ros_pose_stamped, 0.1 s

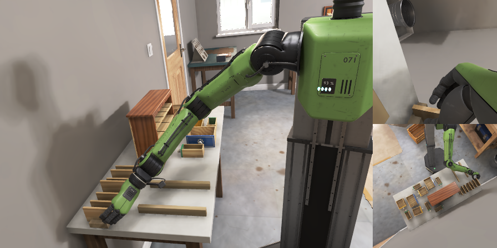R 421 -610 43, 26 -71 -65, 94 35 -1, 25, tips 15 27 124, 21 67 125, 4 67 125, -12 67 121. Base. Camera 815 -2 663, -76 -49 -42, -50 86 -11
pose: {position: {x: 0.4208, y: -0.6103, z: 0.0427}, orientation: {x: 0.515, y: 0.749, z: -0.241, w: 0.341}}
gripper: {position: 0.0250}
thumb: {thumb_x: 0.0153, thumb_y: 0.0271, thumb_z: 0.1241}
index: {index_x: 0.0208, index_y: 0.0670, index_z: 0.1253}
middle: {middle_x: 0.0036, middle_y: 0.0671, middle_z: 0.1248}
ring: {ring_x: -0.0124, ring_y: 0.0675, ring_z: 0.1213}
base: {forward: 0.0000, left: 0.0000, turn_left: 0.000}

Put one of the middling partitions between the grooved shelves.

pose: {position: {x: 0.4223, y: -0.6139, z: 0.0391}, orientation: {x: 0.515, y: 0.748, z: -0.241, w: 0.342}}
thumb: {thumb_x: 0.0154, thumb_y: 0.0277, thumb_z: 0.1240}
middle: {middle_x: 0.0036, middle_y: 0.0672, middle_z: 0.1248}
base: {forward: 0.0002, left: 0.0000, turn_left: -0.001}
